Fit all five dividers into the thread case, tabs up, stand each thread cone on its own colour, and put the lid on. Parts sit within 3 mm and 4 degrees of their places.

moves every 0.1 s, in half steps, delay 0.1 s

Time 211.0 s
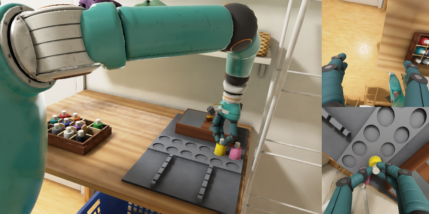C523 R562608449498600503459496591007t500486645i512511646m488511646e537512388 L355575488500600500596500473126t500575645i512426647m488426647e299493445

R492432503i500494498m500494498e500460484
R473428506e497454482
R443434511e496456486
R420452517e493460491
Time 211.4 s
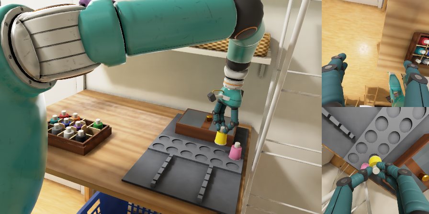C523 R560595449498600503459496591007t500486645i512510646m488510646e537505384 L355575488500600500596500473126t500575645i512426647m488426647e299494445

R402480519
R392496523
R393500525
R392500523e481484533
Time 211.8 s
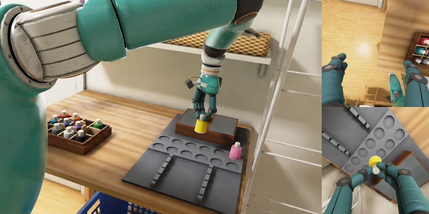C523 R540589453499600503459497591007t500486645i512510646m488510646e536499384 L355575488500600500596500473126t500575645i512426647m488426647e299494445

R392500523e476480538
R392500523e474486542
R392502523e471490547
R392502523e465488550
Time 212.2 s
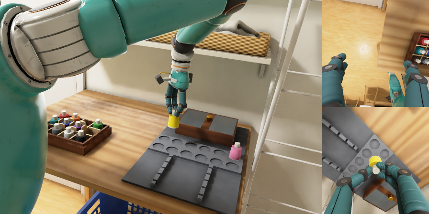C523 R517589459499600503459497591007t500486645i512510646m488510646e531495393 L355575488500600500596500473126t500575645i512426647m488426647e299493445

R392498523e460486553
R392500521e454488556
R394500523
R393498525
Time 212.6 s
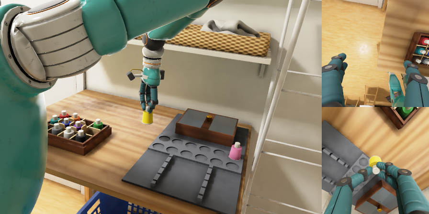C523 R493589463499600503459497591007t500486645i512510646m488510646e522493404 L355575488500600500596500473126t500575645i512426647m488426647e299494445

R394502521
R392500523e436496555
R392500523e429496554
R394500523e430500547
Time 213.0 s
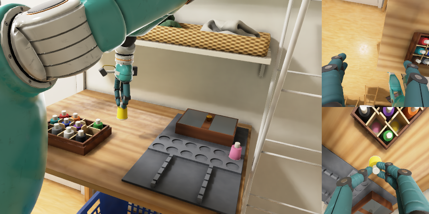C523 R467589469499600503459497591007t500486645i512510646m488510646e506492419 L355575488500600500596500473126t500575645i512426647m488426647e299494445

R398500522e430506543
R408500520
R424506516
R441510513
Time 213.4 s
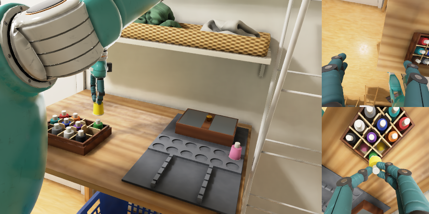C523 R446589473499600503459497591007t500486645i512510646m488510646e492494427 L355575488500600500596500473126t500575645i512426647m488426647e299493445

R461514508
R479514505
hold
R498500500
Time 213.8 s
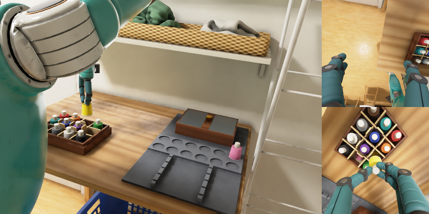C523 R439592475499600503459497591007t500486645i512510646m488510646e487496430 L355575488500600500596500473126t500575645i512426647m488426647e299493445

hold
hold
hold
R502510500502500500500
R502524500
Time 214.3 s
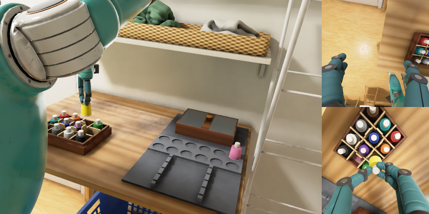C523 R438592475498600503459496591007t500486645i512510646m488510646e487496430 L355575488500600500596500473126t500575645i512426647m488426647e299493445

R502540498e491518509
R500552500e488524512
R500556500
R500550500
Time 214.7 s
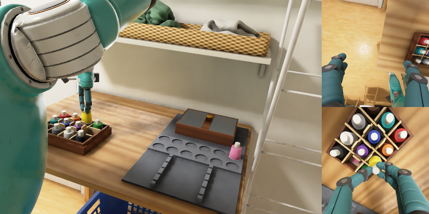C523 R439601475499600504459496591007t500486645i512510646m488510646e486500431 L355575488500600500596500473126t500575645i512426647m488426647e299494445

R500538500
R500524500
R500512500
hold
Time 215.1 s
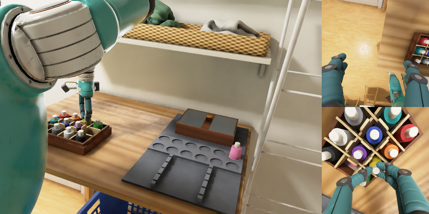C523 R439608475499600504459496591007t500486645i512510646m488510646e485506433 L355575488500600500596500473126t500575645i512426647m488426647e299494445

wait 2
Rt500504499i500497499m500497499
Rt500501500i500499500m500499500
Rt500499500i500502500m500502500
Rt500497500i500503500m500503500
Rt500497500i500504500m500504500
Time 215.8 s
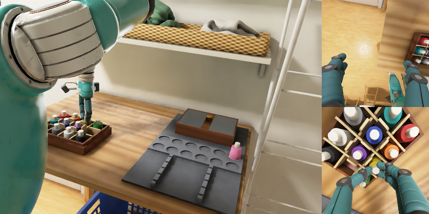C523 R439609475499600504459496591009t500485646i512511646m488511646e485506433 L355575488500600500596500473126t500575645i512426647m488426647e299494445

hold
hold
Ri500501500m500501500
R500488500i500502500m500502500
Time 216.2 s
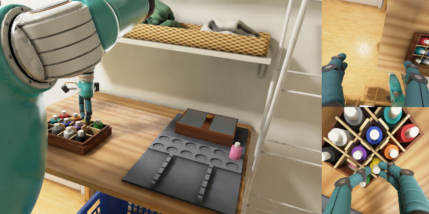C523 R439609475499600504459496591016t500482646i512515646m488515646e485506433 L355575488500600500596500473126t500575645i512426647m488426647e299494445

R502468500
R517456495i500502500
R547458489500502500500m500501500e539462476
R576470482e558468469
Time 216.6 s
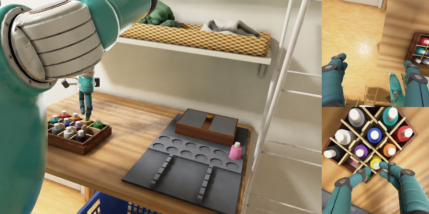C523 R441602474499600504459496591018t500482646i512517646m488517646e489500430 L355575488500600500596500473126t500575645i512426647m488426647e299494445

R596482479e573476460
R607496473e578488457
R610494477e575488452
R607500475e571496450
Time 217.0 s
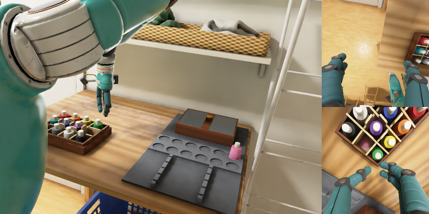C523 R459598470498600504460495591018t500482646i512517646m488517646e502497423 L355575489500600500596500473126t500575645i512426647m488426647e299494445

R607500475e567498447
R609502475e562502446
R609500475e558502444
R609500475e554508445
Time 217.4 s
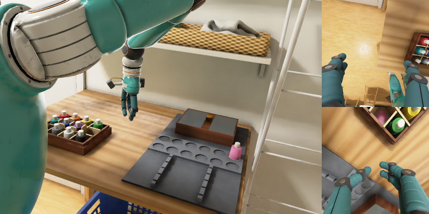C523 R483598465498600504459495591018t500482646i512517646m488517646e516496412 L355575488500600500596500473126t500575645i512426647m488426647e299493445

R607500475e550508444
R610498477e544506443
R609502475e538510447
R610500477e533510450
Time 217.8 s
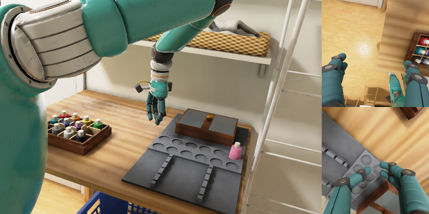C523 R506598459498600504459496591018t500482646i512517646m488517646e527497399 L355575488500600500596500473126t500575645i512426647m488426647e299494445

R607502475e529514455
R610496477e526514458
R609502473498500498500e521518466
R610498477e518518471
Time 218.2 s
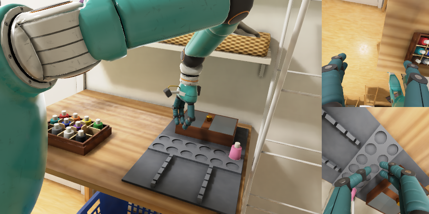C523 R530599454498600504460496591018t500482646i512517646m488517646e534500389 L355575488500600500596500473126t500575645i512426647m488426647e299494445

R610502477e513518480
R608502477
R605502475
R598506477
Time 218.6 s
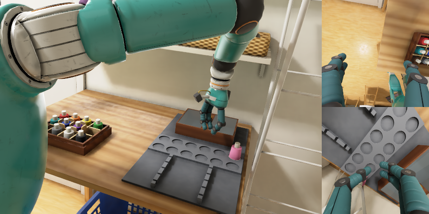C523 R553598449498600503460496591018t500482646i512517646m488517646e537504384 L355575488500600500596500473126t500575645i512426647m488426647e299493445

R584510481
R565516488
R541524494
R522522497
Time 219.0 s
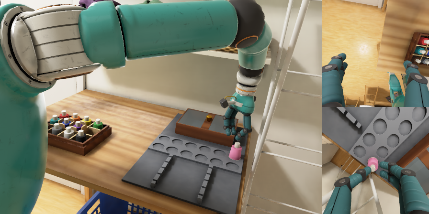C523 R572601445498600503459496591018t500482646i512517646m488517646e538511384 L355575488500600500596500473126t500575645i512426647m488426647e299493445

hold
hold
hold
hold
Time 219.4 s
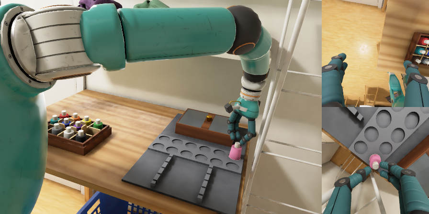C523 R574603444499600504459496591018t500482646i512517646m488517646e538514385 L355575488500600500596500473126t500575645i512426647m488426647e299493445

hold
R500514498e497500509
R500526498
R498526500
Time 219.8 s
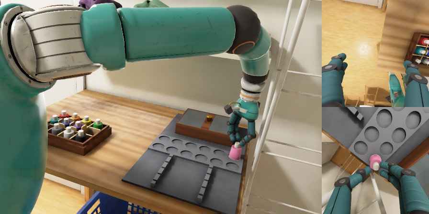C523 R574605444499600503460496591018t500482646i512517646m488517646e538514386 L355575488500600500596500473126t500575645i512426647m488426647e299493445

R500520500
R500512500
hold
hold
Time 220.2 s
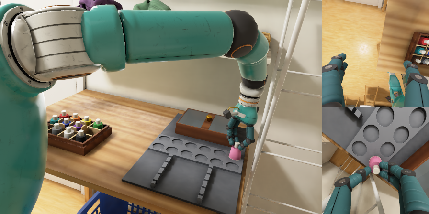C523 R574608444499600504460496591018t500482646i512517646m488517646e538516387 L355575488500600500596500473126t500575645i512426647m488426647e299493445

Rt500505500i500497501m500497501
Ri500496501m500496501
Rt500505500
Rt500500499i500495500m500495500
Ri500495500m500494500
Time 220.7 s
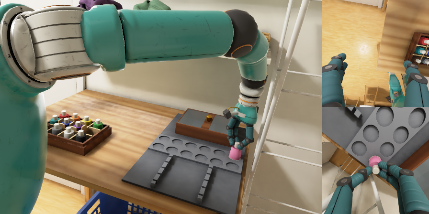C523 R574608444499600504460496591012t500485646i512514647m488514647e538516387 L355575488500600500596500473126t500575645i512426647m488426647e299493445

Ri500495500
Ri500495500m500501500
Ri500499500m500499500
Rt500506498i500498499m500496499
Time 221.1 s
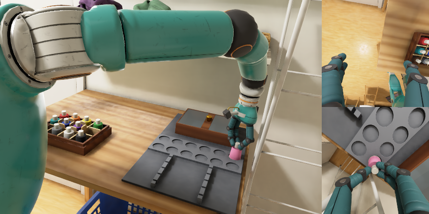C523 R574608444499600504460496591010t500483646i512509647m488510647e538516387 L355575488500600500596500473126t500575645i512426647m488426647e299494445

Rt500510497i500496498m500493498
R501500496t500511496i500494497m500492497
R502484498
R500462498m500492497
R494436501
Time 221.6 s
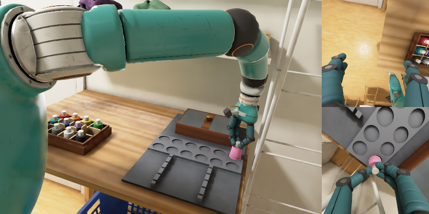C523 R574606444499600504459496591007t500485645i512508646m488509646e538515387 L355575489500600500596500473126t500575645i512426647m488426647e299494445

R482424503
R454430505
R426444507e498448474
R407468511e495456481
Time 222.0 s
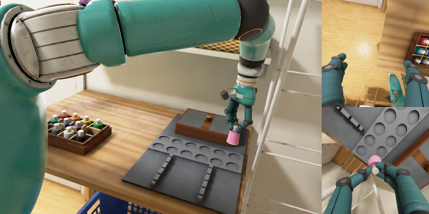C523 R567592445499600504459496591007t500485645i512508646m488509646e539506381 L355575488500600500596500473126t500575645i512426647m488426647e299493445

R395488512e495470493
R389502513
R387500514
R388500511
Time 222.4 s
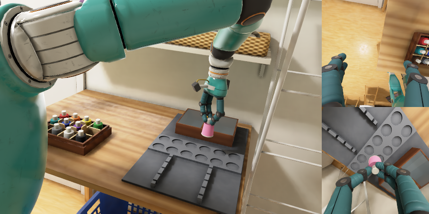C523 R545589447499600503459497591007t500485645i512508646m488509646e538499378 L355575488500600500596500473126t500575645i512426647m488426647e299493445

R386500512e487482522
R389500513e483482533
R389500513498500502500e480484540
R390500511e477486544
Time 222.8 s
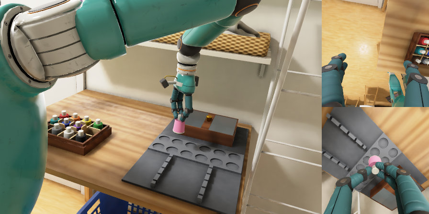C523 R521589450499600503459497591007t500485645i512508646m488509646e535495383 L355575488500600500596500473126t500575645i512426647m488426647e299493445

R388500511e473484547
R389498513e468484552
R390502511e462486556
R388502511
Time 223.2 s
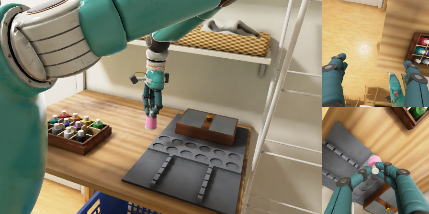C523 R497589453499600503459497591007t500485645i512508646m488509646e529492394 L355575488500600500596500473126t500575645i512426647m488426647e299493445

R389498513
R391500513
R391500513e439492562
R393500513e432490559
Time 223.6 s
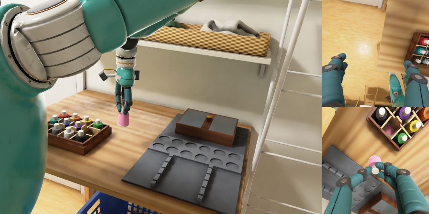C523 R473589455499600503459497591007t500485645i512508646m488509646e519490407 L355575488500600500596500473126t500575645i512426647m488426647e299493445

R398500510e433494553
R410500510e440500544
R428508507e449504536
R449510508e464506526
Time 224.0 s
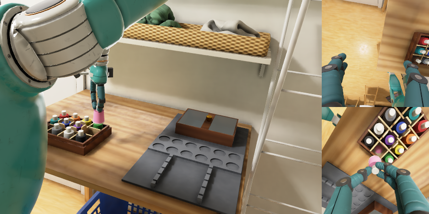C523 R452589457499600503459497591007t500485645i512508646m488509646e504489419 L355575488500600500596500473126t500575645i512426647m488426647e299493445

R468516503
R486512500
hold
hold
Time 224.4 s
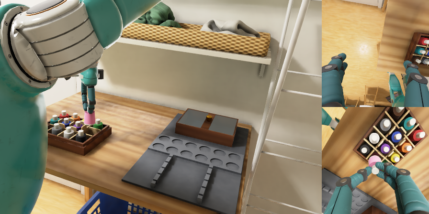C523 R446592458499600503459497591007t500485645i512508646m488509646e498491423 L355575488500600500596500473126t500575645i512426647m488426647e299493445

hold
R500500500
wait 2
R498512502502500498500
R499526506504500497500
R499542504
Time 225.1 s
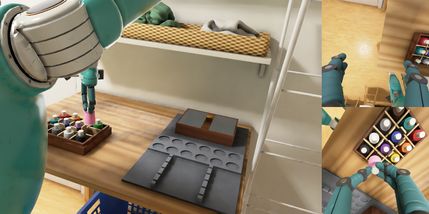C523 R446593458499600503459497591007t500485645i512508646m488509646e498491424 L355575488500600500596500473126t500575645i512426647m488426647e299493445

R500552502
R500556498
R500550500e486524514
R500538500e486518512
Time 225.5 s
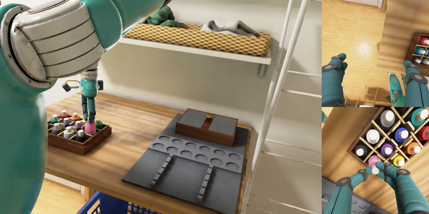C523 R446603459500600504459496591007t500485645i512508646m488509646e496498427 L355575488500600500596500473126t500575645i512426647m488426647e299493445

R500524500e493514507
R500512498e497512505
R500502500
hold
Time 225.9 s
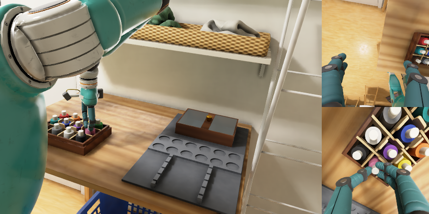C523 R446609459500600504459496591007t500485645i512508646m488509646e494501429 L355575489500600500596500473126t500575645i512426647m488426647e299493445

hold
Rt500507497i500497499m500494497
Rt500503499i500499500m500498499
Rt500499500i500501500m500501500
Rt500498500i500502500m500502500
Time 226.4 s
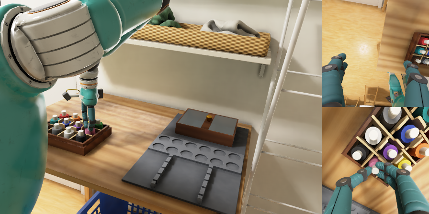C523 R446609459500600505459496591007t500485645i512509646m488509646e494501429 L355575488500600500596500473126t500575645i512426647m488426647e299494445

Rt500497500i500503500m500503500
Rt500496500i500504500m500504500
Rt500497500
Rt500501500
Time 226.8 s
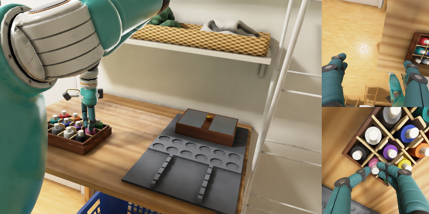C523 R446609459500600505459496591014t500481645i512511646m488513646e494501429 L355575488500600500596500473126t500575645i512426647m488426647e299494445

R500496500i500502500
R500480502i500502500
R495462505i500502500
R478458518i500504500m500503500
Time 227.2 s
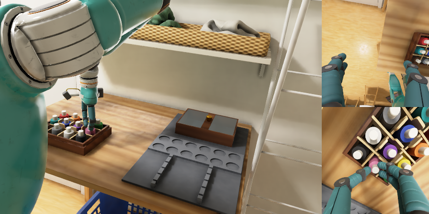C523 R446607459500600505459496591015t500482645i512513646m488515647e495500428 L355575488500600500596500473126t500575645i512426647m488426647e299494445

R457464533
R435476551
R422488561t500499500i500501501e432520529
R419498563498500500500e424530530
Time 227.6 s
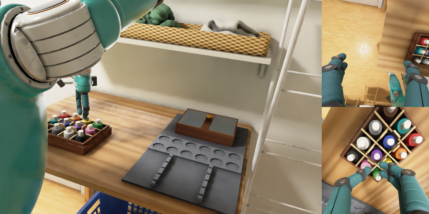C523 R437599466500600504459496591018t500482645i512517646m488517647e489498430 L355575488500600500596500473126t500575645i512426647m488426647e299494445

R421502563e425538526
R430508556500500502500e432542521
R440510546e439538514
R460520530e455534509
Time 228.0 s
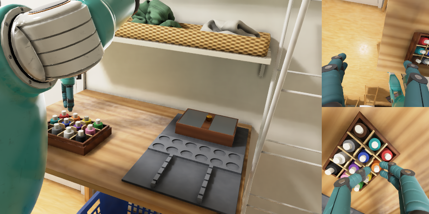C523 R421600479499600503460497591019t500481645i512517647m488517647e473506436 L355575489500600500596500473126t500575645i512426647m488426647e299494445

R476526518e470530505
R491520509e486518502
hold
hold
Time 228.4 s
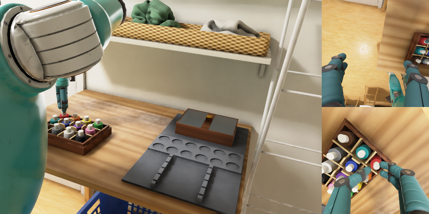C523 R415604483499600503460497591019t500481645i512517647m488517647e466512437 L355575489500600500596500473126t500575645i512426647m488426647e299493445

hold
hold
R500512500
R500526500
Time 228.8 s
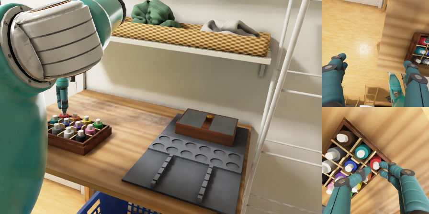C523 R415604483499600504460496591019t500481645i512517647m488517647e466512437 L355575488500600500596500473126t500575645i512426647m488426647e299493445

R500528498
R500520500
R500510500
hold
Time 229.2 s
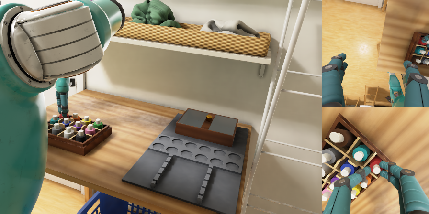C523 R415609483499600504460496591019t500481645i512517647m488517647e465516437 L355575488500600500596500473126t500575645i512426647m488426647e299493445

Ri500501500
hold
Rt500504500i500496500m500496500
Rt500505500m500495500
Rt500505500i500496500
Rt500505500i500495500m500495500
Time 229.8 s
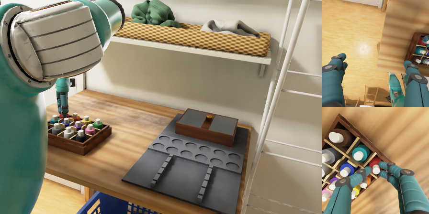C523 R415609483499600504460496591014t500484645i512515646m488515646e465516437 L355575488500600500596500473126t500575645i512426647m488426647e299493445

Rt500501500m500495500
Rt500499500i500501500m500498500
Rt500505498i500498499m500498499
Rt500509496i500496498m500497498
R500500498t500512495i500493497m500494497
R500486500t500510496
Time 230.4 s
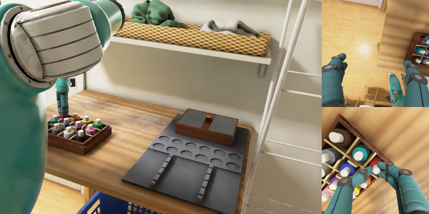C523 R415609483499600504460496591008t500487645i512512646m488512646e465516437 L355575488500600500596500473126t500575645i512426647m488426647e299493445

R500466500
R500446502
R500436500e507456495
R500434502e505454493
